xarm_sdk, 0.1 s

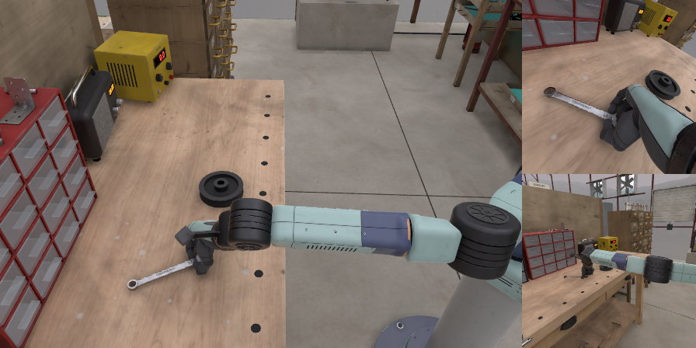R 441 680 -2, 9 31 -95, 96 -28 0, 5, tips 18 32 106, 19 59 107, 7 43 69, -10 40 62, -22 40 56. Camera -49 944 705, 56 -52 -65, -68 -73 0
arm.set_servo_cartesian([441.1, 680.1, -1.5, -179.8, -19.0, 73.5])
arm.set_gripper_position(41)
arm.move_thumb(17.7, 31.7, 106.0)
arm.move_index(18.7, 59.2, 107.4)
arm.move_middle(6.5, 43.5, 69.4)
arm.move_ring(-9.8, 40.1, 62.5)
arm.move_little(-21.6, 40.1, 56.1)

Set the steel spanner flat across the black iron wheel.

arm.set_servo_cartesian([441.5, 681.9, 21.3, -179.5, -26.4, 73.4])
arm.set_gripper_position(14)
arm.move_thumb(17.9, 33.6, 104.7)
arm.move_index(19.3, 55.4, 105.5)
arm.move_middle(6.5, 43.4, 69.0)
arm.move_ring(-9.8, 41.1, 60.7)
arm.move_little(-21.4, 40.3, 55.9)
